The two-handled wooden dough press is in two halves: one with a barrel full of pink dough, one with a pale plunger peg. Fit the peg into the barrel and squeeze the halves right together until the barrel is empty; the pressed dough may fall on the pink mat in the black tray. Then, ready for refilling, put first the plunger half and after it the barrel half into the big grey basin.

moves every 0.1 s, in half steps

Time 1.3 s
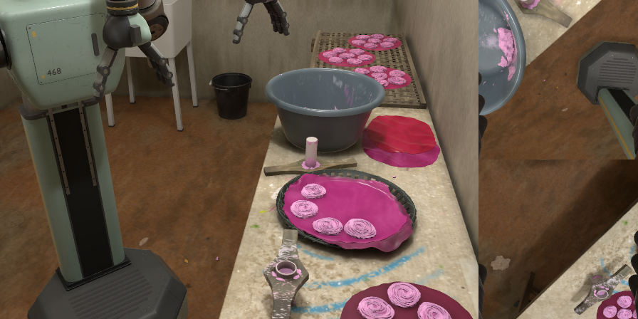C530 R443595499500600500582500557126t500425645i523574647m500574647r477574647e365521509 L512598596500600500417500444126t500576645i523426647m500426647r477426647e442522564

R496498501 L496498501
E500490
E500468
E500444
E500435
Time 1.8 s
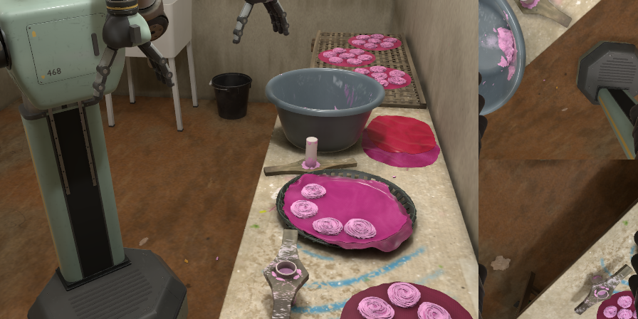C530 R443595499500600500582500557126t500425645i523574647m500574647r477574647e365521509 L512598596500600500417500444126t500576645i523426647m500426647r477426647e442522564

E500449
hold
hold
hold
hold
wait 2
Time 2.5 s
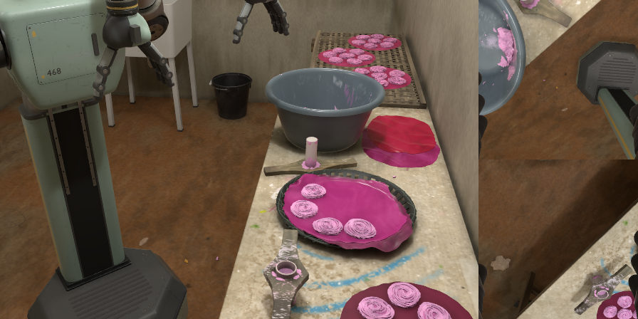C530 R443595499500600500582500557126t500425645i523574647m500574647r477574647e365521509 L512598596500600500417500444126t500576645i523426647m500426647r477426647e442522564

L508504491496496495500t500499500i500501500m500501500r500501500e496494507
L519512482490492488500t500496500i500504500m500504500r500504500e492488515
L538524467482488481500t500495500i500505500m500505500r500505500e501492510
L555534454475482474500t500495500i500505500m500505500r500505500e512504498
L569544439469476468500t500496500i500505500m500505500r500505500e517512488
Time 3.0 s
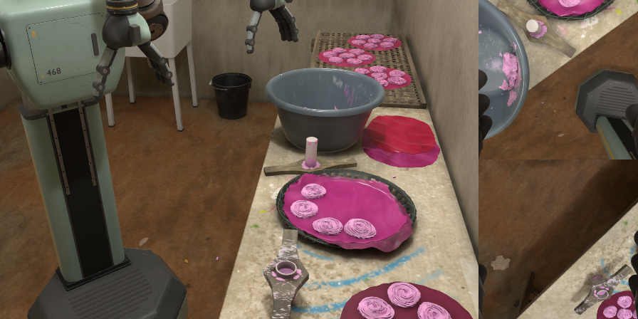C530 R443595500500600500582500557126t500425645i523574647m500574647r477574647e365521509 L521604589514598488423503436122t500571645i523431647m500431647r477431647e443521566

L578548432466474462500t500496500e521518481
L582552431465474460500t500494502i500503501m500503501r500503501e526524475
L583552429464472459500t500501500i500500499m500500499r500500499e532534467
L581552429463472459500t500499500i500501500m500501500r500501500e534544460
L581552429463472459500t500491502i500505501m500505501r500505501e538556453
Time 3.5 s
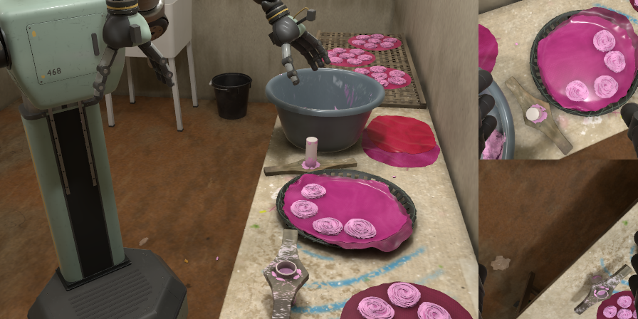C530 R443595499500600500582500557126t500425645i523574647m500574647r477574647e365521509 L545618569552579466443502418115t500568646i523435647m500435647r477435647e450528559

L583552429464472459500t500500499i500499500m500499500r500499500e533574442
L583552429464472459500t500501499i500499500m500499500r500499500e525592430
L569548433467482462500e516596435
L556542437470490463500e510592445
L534534440474506462500
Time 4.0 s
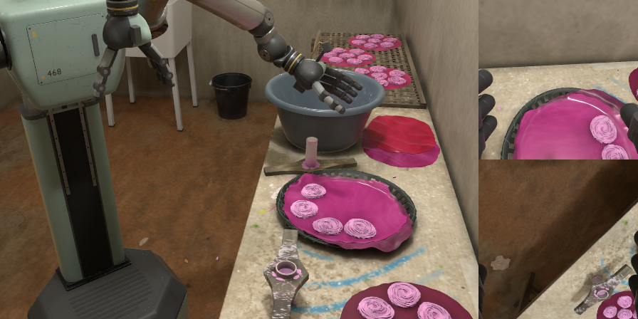C530 R443596499500600500582500557126t500425645i523574647m500574647r477574647e365521509 L567631550580544460459492409114t500567645i523435647m500435647r477435647e457550544

L512528436477528459500
L491522436484548455500e541612471
L475516439492562452500
L467514439499570454500
L464514438502572460500
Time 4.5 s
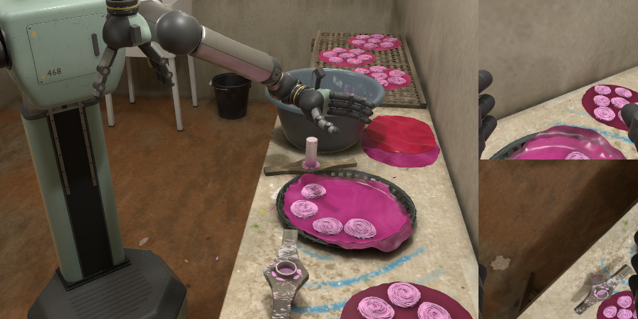C530 R443595499500600500582500557126t500425645i523574647m500574647r477574647e365521509 L565636534567510426426503433114t500567645i523435647m500435647r477435647e464585536

L468516435514568471500
L475516430533564484500
L479520423549558496500e487636525
L481524418559550503500e501618539
L481524418561540507500e519596549
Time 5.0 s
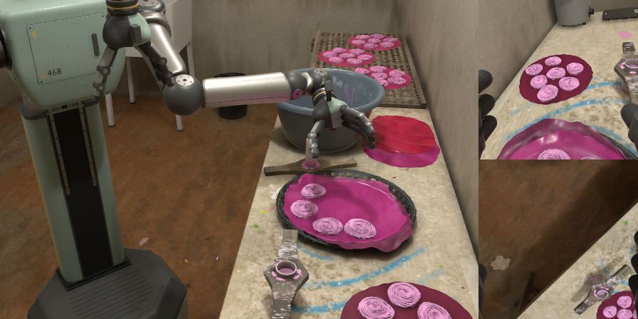C530 R443595499500600500582500557126t500425645i523574647m500574647r477574647e365521509 L557643512510535407403525499114t500567645i523435647m500435647r477435647e464622541

L477524417557530508500e529570548
L469526418551518510500
L460524422538502509500
L454520424527488506500
L448518424519480507500
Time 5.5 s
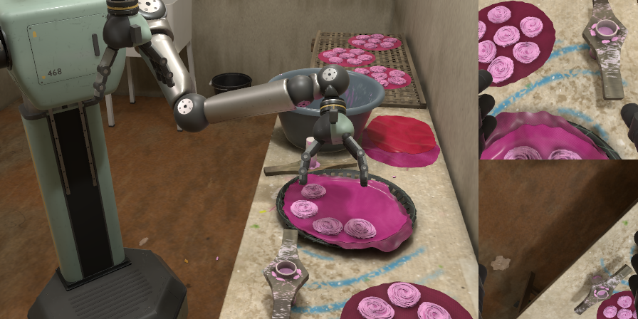C530 R443595499500600500582500557126t500425645i523574647m500574647r477574647e365521509 L548652490495572431402510518114t500567645i523435647m500435647r477435647e466636550

L446518426516476505500
L446520426516474505500
L449520430516474505500
R498500501 L448520426516474505500
L448518426516474505500
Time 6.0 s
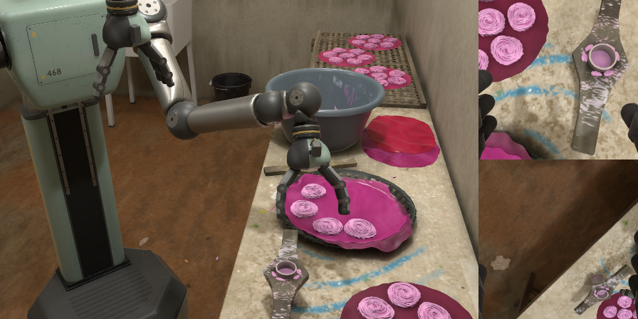C530 R443595499500600500582500557126t500425645i523574647m500574647r477574647e365521509 L534658470505583444400503495114t500567645i523435647m500435647r477435647e462641552

L448518426516476505500
L449518430514476506500
L454518439514478506500
L462512451512484505500
L475506466507488502500
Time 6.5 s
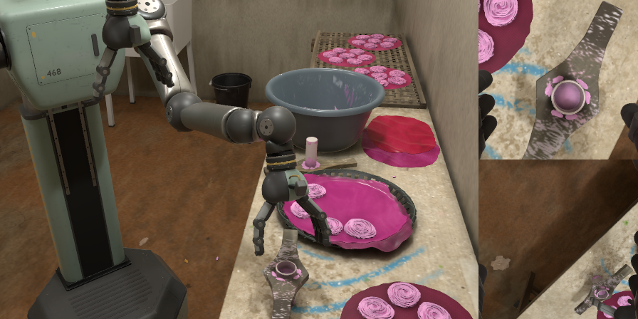C530 R443596499500600500582500557126t500425645i523574647m500574647r477574647e365521509 L522664452511591459403500474114t500567645i523435647m500435647r477435647e463632546

L485502484504494501500
L493500496
L498498501500500500500
hold
hold
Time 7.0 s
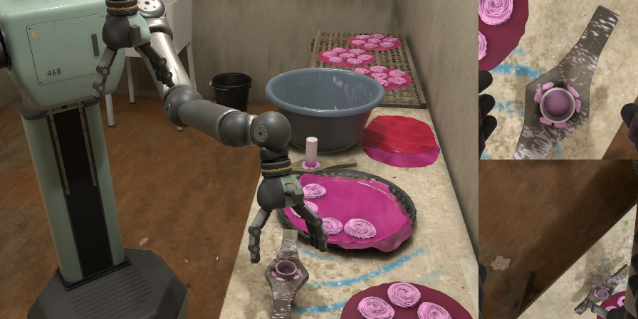C530 R443595499500600500582500557126t500425645i523574647m500574647r477574647e365521509 L521665450512591461404500472114t500567645i523435647m500435647r477435647e463629544

hold
L497498503
L495496506
hold
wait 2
L499502502t500496500i500502500m500502500r500502500
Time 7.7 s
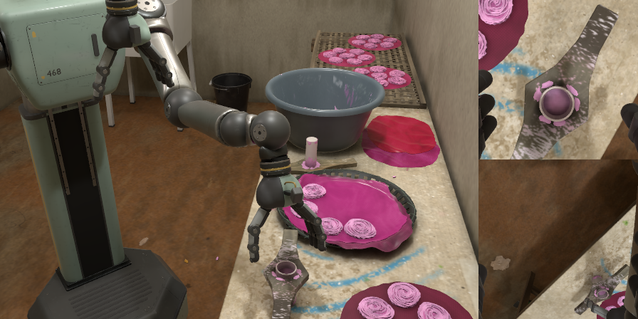C530 R443595499500600500582500557126t500425645i523574647m500574647r477574647e365521509 L520665450512591461404500472114t500567645i523435647m500435647r477435647e462629544

L497508503t500495500i500504500m500504500r500504500
L495520504500498500500t500495500
L495528504i500504500m500504500r500504500
L495534504t500498500i500504500m500504500r500504500
L497536503
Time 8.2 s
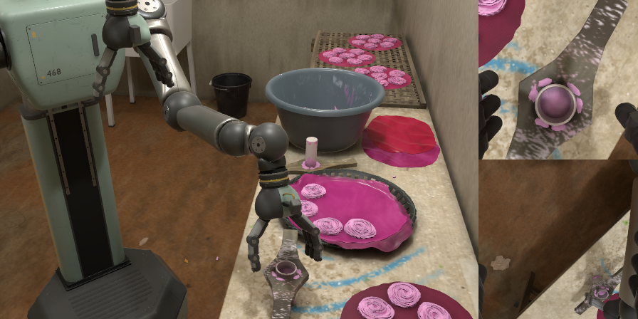C530 R443596499500600500582500557126t500425645i523574647m500574647r477574647e365521509 L520672450512591461404500471103t500562645i523441647m500441647r477441647e461632545

L497532503t500498500i500503500m500503500r500503500
L497530503t500500499i500499500m500499500r500499500
L497522503t500494501i500503500m500503500r500503500
L497518503t500501500i500500499m500500499r500500499
L499512502t500498500i500501500m500501500r500501500
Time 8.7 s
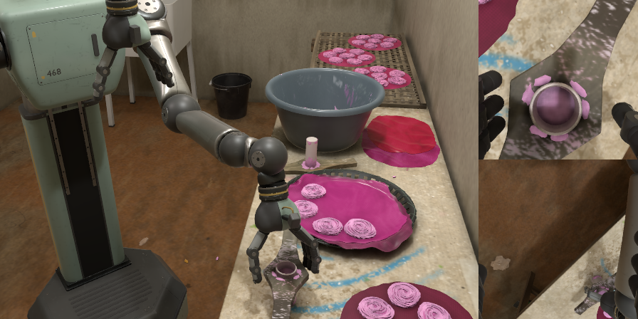C530 R443596499500600500582500557126t500425645i523574647m500574647r477574647e365521509 L519680451512591461404500471098t500559646i523443647m500443647r477443647e460634546

L498506501t500489501i500505501m500505501r500505501
Lt500499499i500501500m500501500r500501500
L497498503i500500499m500500499r500500499
Li500498499m500498499r500498499
L499498502
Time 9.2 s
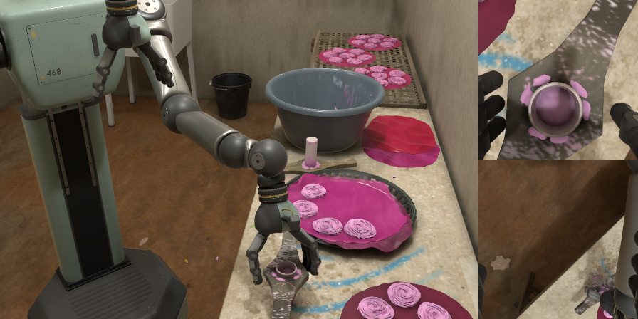C530 R443595499500600500582500557126t500425645i523574647m500574647r477574647e365521509 L519680451512591461404500471096t500558645i523444646m500444646r477444646e460634546

hold
Lt500498500i500503500m500503500r500503500
Lt500494500i500506500m500506500r500506500
Lt500494500
Li500506500m500506500r500506500
Li500506500m500506500r500501500
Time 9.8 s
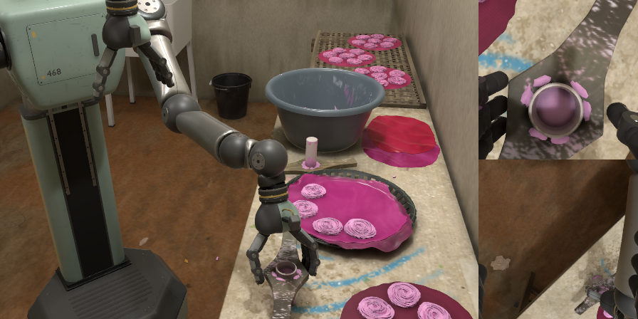C530 R443596499500600500582500557126t500425645i523574647m500574647r477574647e365521509 L520680451512591461404500471086t500553645i523449646m500449646r477448646e460634546

Li500506500m500506500
Lt500498500i500506500m500506500
Lt500496500i500500501m500506500
Lt500496500i500499500m500501500
Li500503500m500502500r500503500
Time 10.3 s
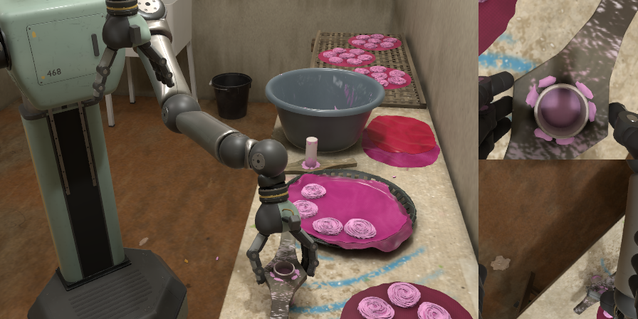C530 R443596499500600500582500557126t500425645i523574647m500574647r477574647e365521509 L520680451512591461404500471080t500551645i523453647m500454646r477449646e460634546

Lt500487500i500509499m500507500r500508500
Lt500479499i500513499m500513499r500512500
Lt500477498i500513499m500515499r500512500
Lt500476498i500515499m500516499r500512500
Lm500516499
hold
Lr500510500
hold
L497490503
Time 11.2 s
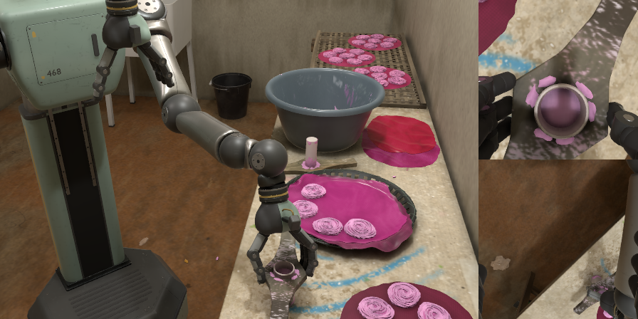C530 R443595499500600500582500557126t500425645i523574647m500574647r477574647e365521509 L520680451512591461404500471076t500550645i523455646m500455646r477454647e460634546

L497482503
L499468504
L503456510500498500500
L510450526500494500500
L520450546498490499500
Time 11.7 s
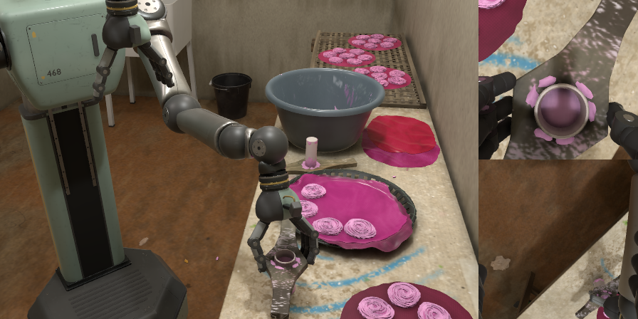C530 R443596499500600500582500557126t500425645i523574647m500574647r477574647e365521509 L520672453513591462405500469076t500550645i523455646m500455646r477454647e461634547

L530462566499486498500
L540470582500484500500
L546478590500482500500
L545486593500480500500
L546492595500480500500
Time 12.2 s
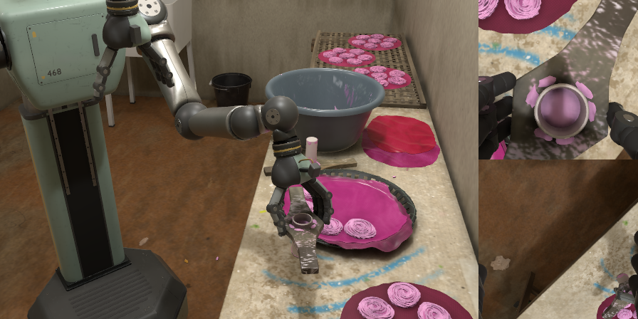C530 R443596499500600500582500557126t500425645i523574647m500574647r477574647e365521509 L531665474519591463411501454076t500550645i523455646m500455646r477454647e467645558

L548496596500480500500
L545500593500480500500
L545502593500480500500
L546500597500480500500
L545500593500480500500
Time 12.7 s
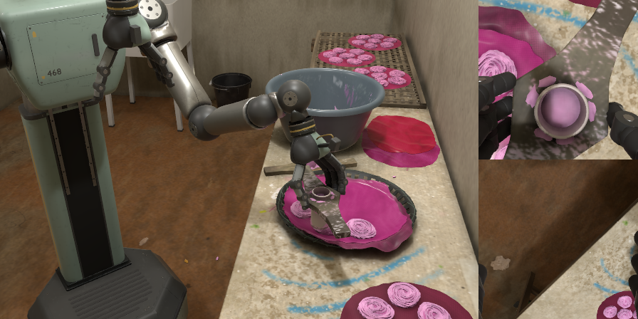C530 R443596499500600500582500557126t500425645i523574647m500574647r477574647e365521509 L545666500526591467421500438076t500550645i523455646m500455646r477454647e474654573

L545502593501480498500
L542504590501482498500
L536508579500484500500
L530516566500486500500
L522520546500490500500
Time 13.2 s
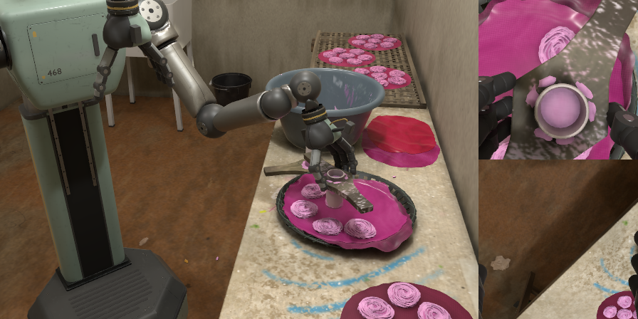C530 R443595499500600500582500557126t500425645i523574647m500574647r477574647e365521509 L556669523532590471432500426076t500550645i523455646m500455646r477454647e477658585

L514522533502494499500
L506516521
L504510513499498498500
hold
hold
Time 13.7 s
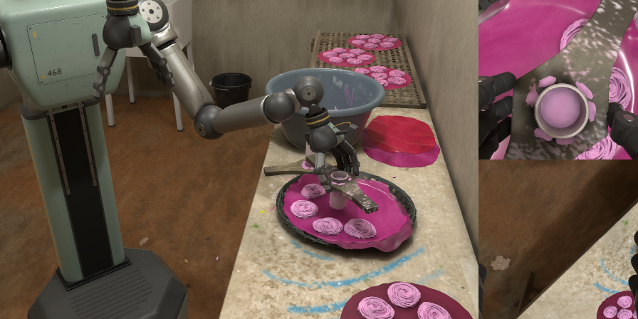C530 R443596499500600500582500557126t500425645i523574647m500574647r477574647e365521509 L559674528533590473435501424076t500550645i523455646m500455646r477454647e475660587

hold
L496496501
hold
L496498501
L498502501501500502500
L498508501499500502500
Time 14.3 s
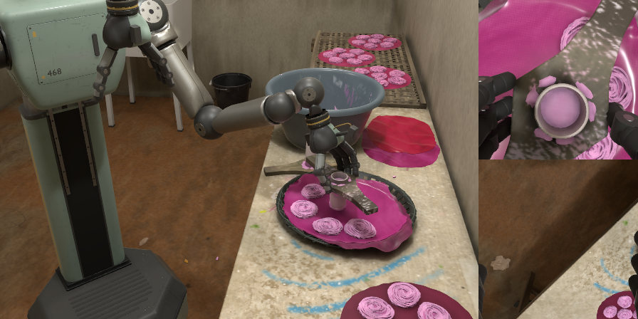C530 R443596499500600500582500557126t500425645i523574647m500574647r477574647e365521509 L560675528532591473435500424076t500550645i523455646m500455646r477454647e475660587

L496510501
L496512501499500502500
L499510502
L498508501498500501500
L498504501
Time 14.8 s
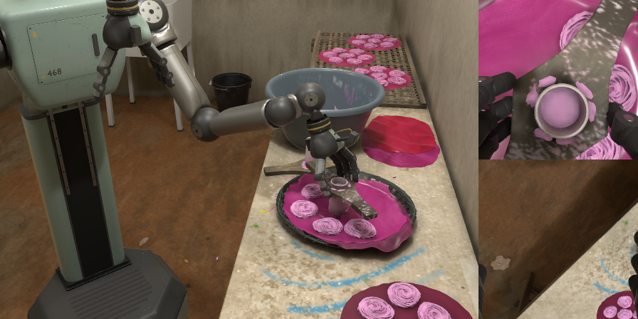C530 R443596499500600500582500557126t500425645i523574647m500574647r477574647e365521509 L560679528531591471435498424076t500550645i523455646m500455646r477454647e473661585

L498500501
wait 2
Lt500481499i500510500m500511500r500507500
Lt500494500i500504500m500504500r500502500
Lt500501500i500499500m500499500r500499500
hold
Lt500501500i500499500m500499500r500499500
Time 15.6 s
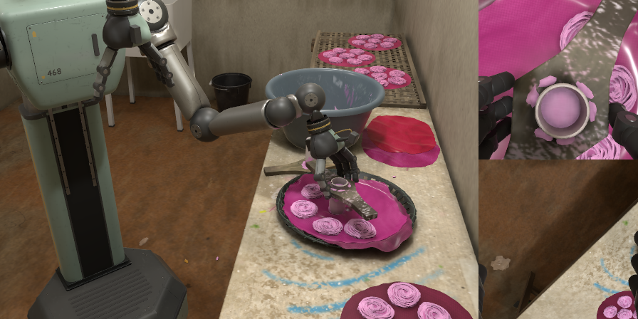C530 R443596499500600500582500557126t500425645i523574647m500574647r477574647e365521509 L560679528531591471435498424081t500552645i523454646m500454646r477453647e472661585

Li500499500m500499500r500499500
Lt500502500i500497500m500497500r500497500
Lt500506500i500492500m500492500r500494500
Lt500509500i500491500m500491500r500492500
Lt500506500
Lt500502500
Lt500499500
Lr500499500
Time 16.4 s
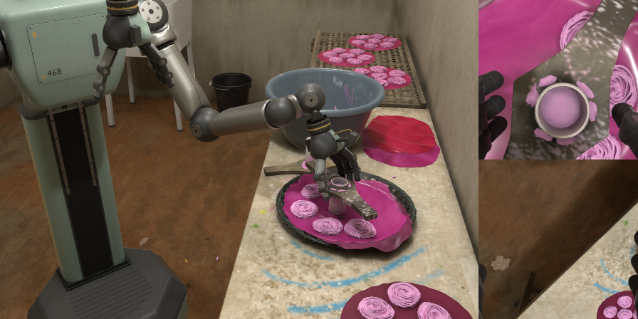C530 R443596499500600500582500557126t500425645i523574647m500574647r477574647e365521509 L560679528531591471435498424096t500558645i523445646m500445646r477445647e472661585

hold
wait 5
L496488501
L496476501
L496460501
L497450503498498499500
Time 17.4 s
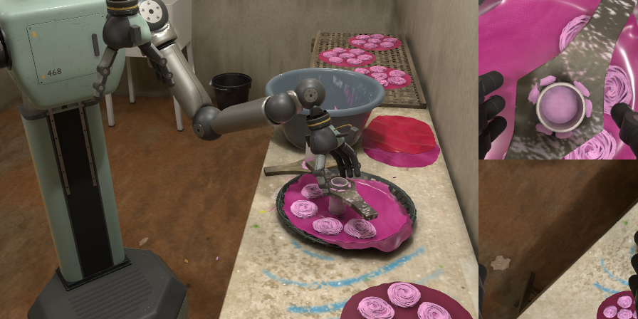C530 R443596499500600500582500557126t500425645i523574647m500574647r477574647e365521509 L559674528531591471435498424095t500558645i523444646m500444646r477444647e475660586

L491452513495494489500
L484460524489488478500
L474476539481480464500
L466488554475472453500
L457500565475466451500
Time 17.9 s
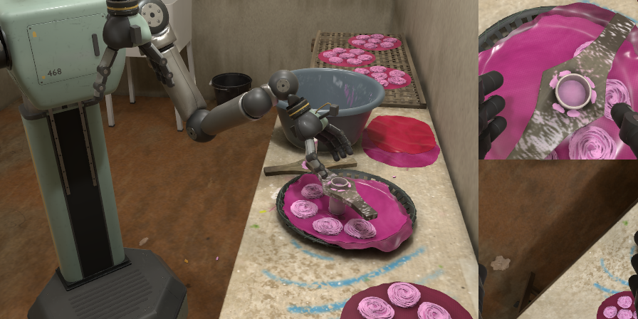C530 R443596499500600500582500557126t500425645i523574647m500574647r477574647e365521509 L556666537557575466447502415095t500558645i523444646m500444646r477444647e465669599

L447508575475460453500e392548600
L441514581479458458500e409530599
L435520589483458463500e407520580
L435522589486458469500e404512556
L437522588489456470500e406504543
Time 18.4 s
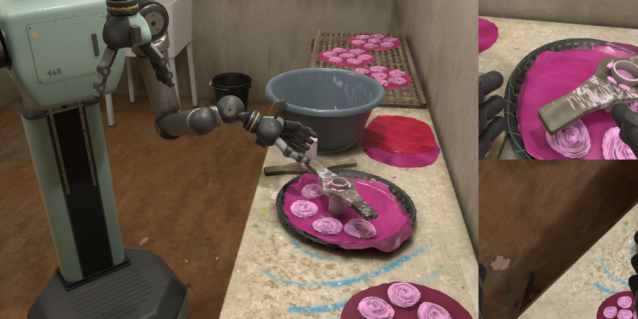C530 R443595499500600500582500557126t500425645i523574647m500574647r477574647e366521509 L540669559589542484483499401095t500558645i523444646m500444646r477444647e438678623

L445526579493458469500e403498519
L454530570498460467500e406496499
L470530553505466469500e432496483
L483530539508470472500e448496468
L491524526509480481500e468498470
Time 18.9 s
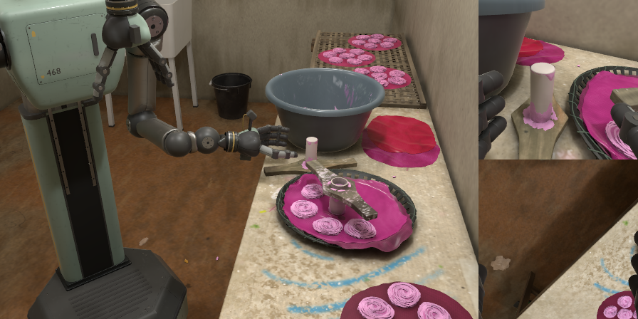C530 R443595499500600500582500557126t500425645i523574647m500574647r477574647e366521509 L531676577598514516516498401095t500558645i523444646m500444646r477444647e416677623

L494512514505488488500
L497506509502494493500
hold
hold
hold
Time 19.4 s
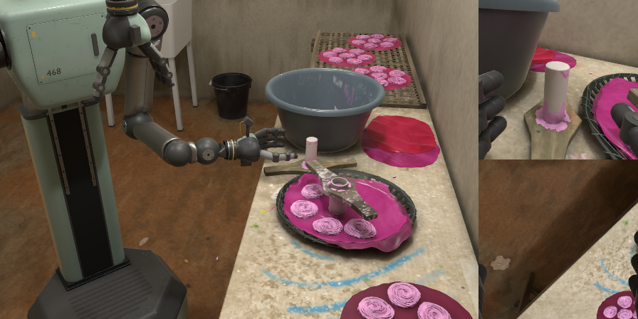C530 R443596499500600500582500557126t500425645i523574647m500574647r477574647e366521509 L530678579597508521521500402095t500558645i523444646m500444646r477444647e414677621

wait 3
L498498501
hold
hold
L502502501t500496500i500504500m500504500r500503500
L507506502t500493500i500508500m500508500r500506500
L516512505t500489500i500511500m500511500r500510500
L523518508t500490500i500512500m500512500r500511500
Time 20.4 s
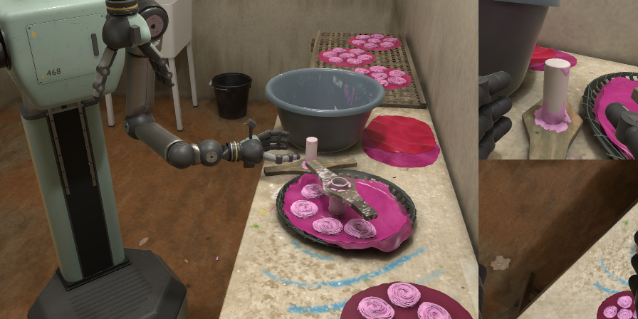C530 R443596499500600500582500557126t500425645i523574647m500574647r477574647e366521509 L533680580597508521521500402080t500551645i523452646m500452646r477451647e416677621

L530522508t500492500i500512500m500512500r500512500
L532522509t500494500i500512500m500512500r500512500
L532518509t500495500i500512500m500511500r500512500
L530514510t500493500i500505500m500505500r500505500
L530510508t500492500i500505500m500505500r500505500
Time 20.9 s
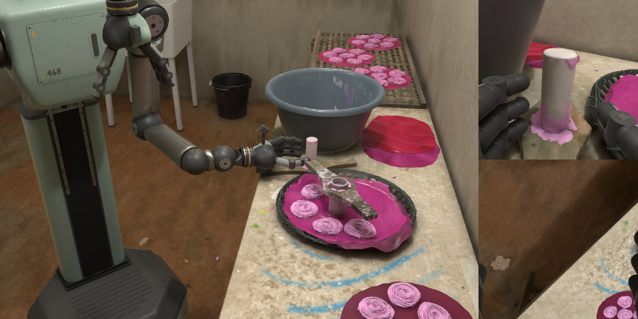C530 R443596499500600500582500557126t500425645i523574647m500574647r477574647e366521509 L542686582597508521522500402058t500542645i523467646m500466646r477465647e422678621

L527504506t500490500r500504500
L523500506t500498500i500502500m500502500r500503500
L521500506t500491499i500506500m500506500r500507499
L514500504t500498500i500501500m500501500r500501500
L507498502r500501500
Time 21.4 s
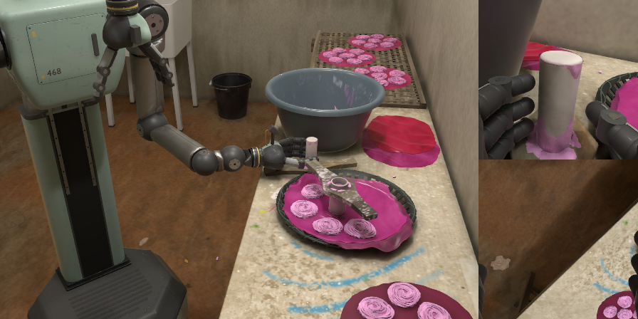C530 R443596499500600500582500557126t500425645i523574647m500574647r477574647e366521509 L548687583597508522522500402045t500534645i523471646m500471646r477471646e426678621

L502498501t500499500i500498500r500498500
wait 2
Li500501500m500501500r500502500
Lt500495500i500505500m500505500r500505500
hold
Lr500505500
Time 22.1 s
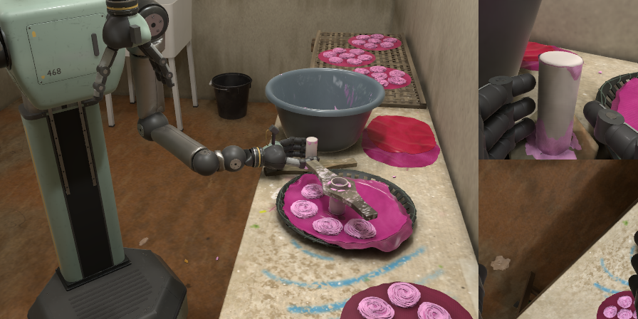C530 R443596499500600500582500557126t500425645i523574647m500574647r477574647e366521509 L548687584597508521522500402040t500531645i523473646m500473646r477473646e427678621

Lt500495500i500504500m500504500r500505500
Lt500495500i500504500m500504500r500505500
Li500504500m500504500r500500501
Lt500495500i500504500m500504500r500499500
Lt500495500i500504500m500504500
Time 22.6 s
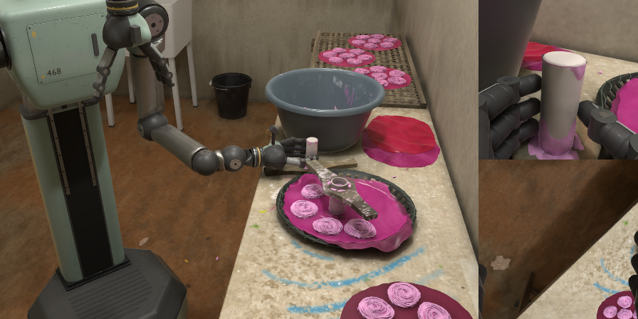C530 R443596499500600500582500557126t500425645i523574647m500574647r477574647e366521509 L548687584597508521522500402029t500525645i523478647m500478647r477475647e427678621

Lt500501500i500504500m500499500
Lt500495498i500502499m500503499r500504499
Lt500484494i500508497m500508497r500510497
Lt500474489i500512496m500514496r500515496
Lt500473488i500514495m500515495r500514496
Li500515495r500514496
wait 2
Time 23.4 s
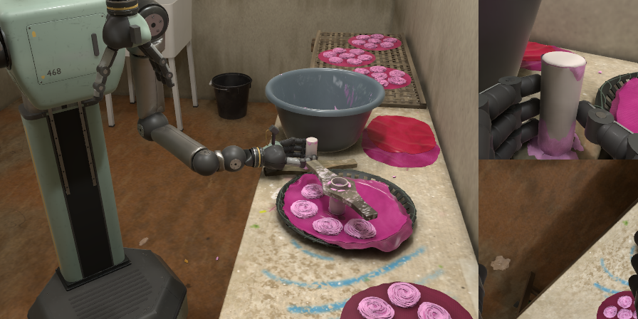C530 R443596499500600500582500557126t500425645i523574647m500574647r477574647e366521509 L548687584597508521522500402026t500522644i523479646m500479646r477478646e427678621

L496490501
L496482499
L493468496
L488454493e503500497
L479440487e502500491
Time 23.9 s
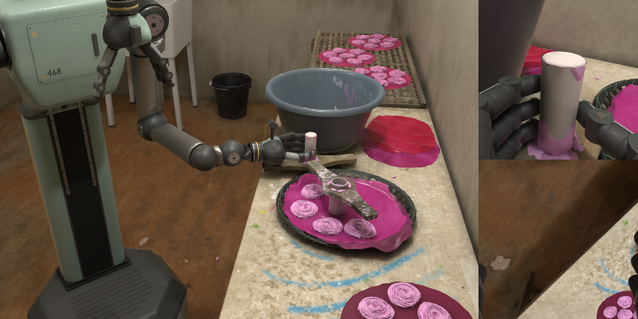C530 R443596499500600500582500557126t500425645i523574647m500574647r477574647e366521509 L547681583597508521522500402026t500522644i523479646m500479646r477478646e426678621

L475432480502500499500
L472426475509504502500
L470422469518508503500
L475424466532514503500
L483424463547520503500
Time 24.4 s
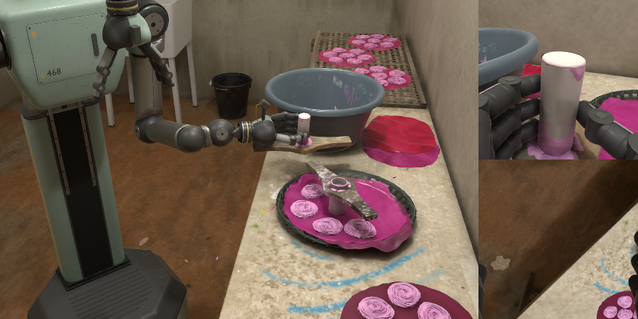C530 R443596499500600500582500557126t500425645i523574647m500574647r477574647e366521509 L540662575598508516515514402026t500522644i523479646m500479646r477478646e425678617

L491432463559524501500e530500516
L497446461571524499500e538500522
L504460463578522495500
L507466462584520489500
R498500501499498498500 L508472464586520486500
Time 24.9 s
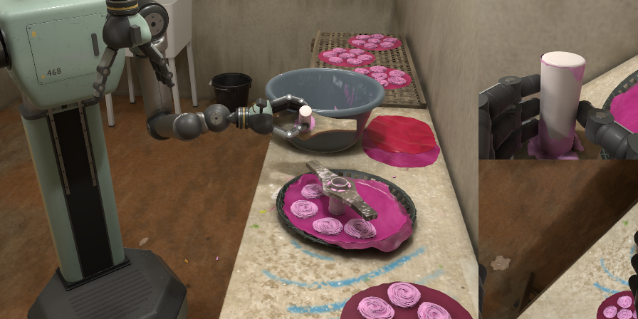C530 R443596499500600500582500557126t500425645i523574647m500574647r477574647e366521509 L541648564600501498498574433026t500522644i523479646m500479646r477479646e435678623

R502504501499496496500 L510474464586520486500
R515516502495486491500 L510474464586520486500
R531528499490476486500 L510476464584518487500e558486526
R549544496485462477500 L509480462585516483500e560484526
R561556496483452472500 L509486462585514476500e558482526
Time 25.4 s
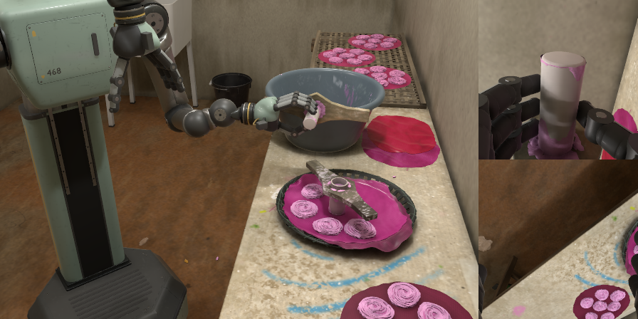C530 R451602499511599494570496571126t500425645i523574647m500574647r477574647e365523505 L544642553598497479505600507026t500522644i523479646m500479646r477479646e449675631

R568562496480448468500 L507494462583514471500
R570564497479446467500 L509498462582512467500
R570564497479444465500 L509504462579512464500
R572566495479444465500e511542459 L509506462580512461500
R571566493479444467500e516548462 L509506462578512462500
